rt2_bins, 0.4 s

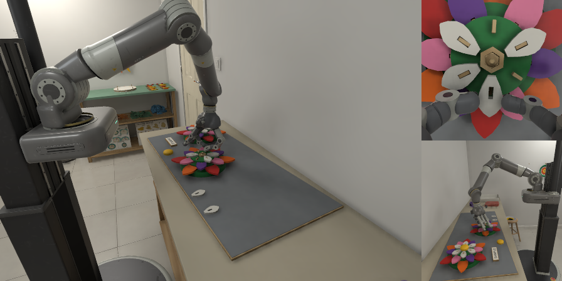R 517 264 83, -9 -5 -99, -75 66 4, 26, tips 0 -27 158, 30 111 168, 0 22 160, -30 110 168. Base. Camera 362 -762 563, 15 91 -39, 98 -18 -3

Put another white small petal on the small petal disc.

0 129 130 124 128 128 128 236 128 128 128 128 128 128 128 128 128 128 128 128 128 128 128
